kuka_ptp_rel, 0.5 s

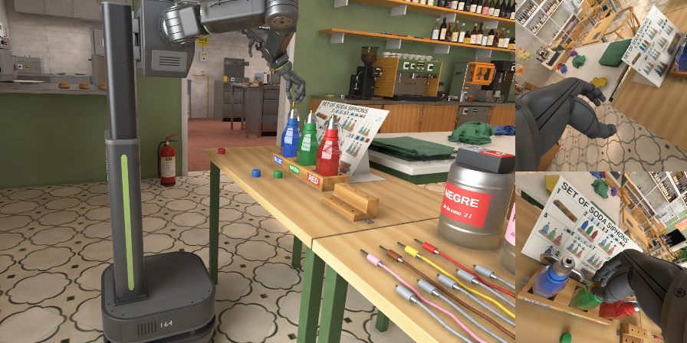R joints 106 45 -118 121 52 -72 98, 509 -162 1026, 0 -1 -100, 98 -21 0, 6, tips 13 28 104, 20 45 105, 5 47 105, -8 36 47, -18 35 43. L joints 123 66 -109 99 101 -63 6, 543 300 1205, 0 -1 -100, -90 44 0, 44, tips 13 -11 104, 20 -68 106, 6 -67 105, -9 -34 56, -18 -33 50. Torso joints 792. Base. Camera -159 -1330 1123, 40 88 -28, 92 -40 5

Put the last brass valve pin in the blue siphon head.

R: PTP_REL {A1 -2.40, A2 -6.43, A3 2.86, A4 -7.23, A5 1.58, A6 5.22, A7 -7.97}
R: GRIP(0.0)
L: PTP_REL {A1 0.04, A2 0.03, A3 0.00, A4 0.12, A5 -0.06, A6 -0.01, A7 0.10}
